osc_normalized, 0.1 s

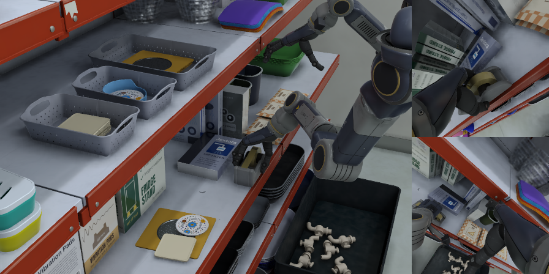R 419 -267 282, 0 0 -100, 100 0 0, 96, tips 15 -36 106, 21 130 107, 4 130 108, -13 131 104, -30 123 86. L 470 -96 25, 0 26 -97, -100 1 0, 52, tips 15 -19 124, 21 -85 125, 4 -86 125, -13 -86 122, -28 -88 110. Camera 44 1187 879, 36 -80 -49, -91 -41 -1

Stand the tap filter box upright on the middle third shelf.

[0.025, 0.026, -0.042, 0.014, -0.006, 0.000, -1.00, 0.000, 0.000, 0.000, 0.000, 0.000, 0.000, 0.000, 0.000, 0.000, 0.000, 0.000, 0.000, 0.000, 0.000, 0.000, 0.002, 0.010, 0.033, 0.000, 0.000, 0.000, 0.23, 0.000, 0.000, 0.000, 0.000, 0.000, 0.000, 0.000, 0.000, 0.000, 0.000, 0.000, 0.000, 0.000, 0.000, 0.000]
